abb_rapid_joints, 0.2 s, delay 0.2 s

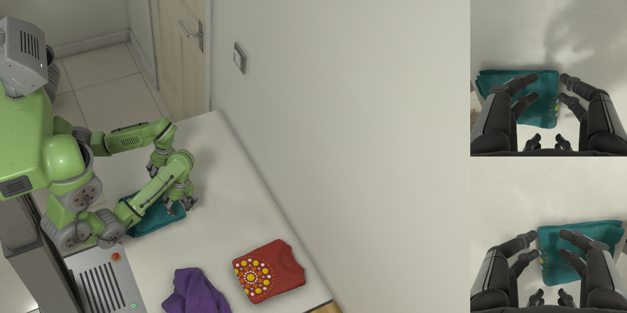R joints -17 -21 48 84 119 151 -44, 394 -95 75, -6 0 -100, -100 0 6, 34, tips 18 -25 146, 18 25 147, -18 25 146, -18 -25 147. L joints -23 -18 45 83 118 152 -40, 392 60 74, -7 1 -100, 100 0 -7, 33, tips 19 25 147, 18 -25 147, -18 -25 147, -18 25 147. Torso joints 740. Base. Camera 91 -1032 1658, 29 53 -79, 90 -43 5
T_ROB_R: MoveAbsJ [-17.4,-21.4,47.8,83.9,118.8,150.6,-44.5], vmax, fine, tool0;
T_ROB_R: g_MoveTo 33.5;
T_ROB_R: Set_thumb [18.2,-24.8,146.2];
T_ROB_R: Set_index [18.4,24.7,146.5];
T_ROB_R: Set_middle [-18.4,24.7,146.4];
T_ROB_R: Set_ring [-18.4,-25.1,146.5];
T_ROB_L: MoveAbsJ [-23.0,-17.8,45.0,83.2,118.2,151.6,-39.7], vmax, fine, tool0;
T_ROB_L: g_MoveTo 33.3;
T_ROB_L: Set_thumb [18.7,24.6,146.8];
T_ROB_L: Set_index [18.4,-24.7,146.8];
T_ROB_L: Set_middle [-18.4,-24.8,146.8];
T_ROB_L: Set_ring [-18.4,25.0,146.6];
Set_torso [739.8];
Set_base [0.0,0.0,0.0];

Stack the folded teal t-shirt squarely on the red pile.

T_ROB_R: MoveAbsJ [-19.1,-12.0,38.1,79.2,125.0,143.7,-37.3], vmax, fine, tool0;
T_ROB_R: g_MoveTo 33.7;
T_ROB_R: Set_thumb [18.2,-24.9,146.2];
T_ROB_R: Set_index [18.4,24.8,146.5];
T_ROB_R: Set_middle [-18.4,24.8,146.4];
T_ROB_R: Set_ring [-18.4,-24.3,146.4];
T_ROB_L: MoveAbsJ [-24.2,-8.9,34.8,79.6,125.7,143.8,-32.0], vmax, fine, tool0;
T_ROB_L: g_MoveTo 33.4;
T_ROB_L: Set_thumb [18.7,24.7,146.8];
T_ROB_L: Set_index [18.4,-24.8,146.7];
T_ROB_L: Set_middle [-18.4,-24.3,147.0];
T_ROB_L: Set_ring [-18.4,24.4,147.3];
Set_base [0.2,0.2,0.0];
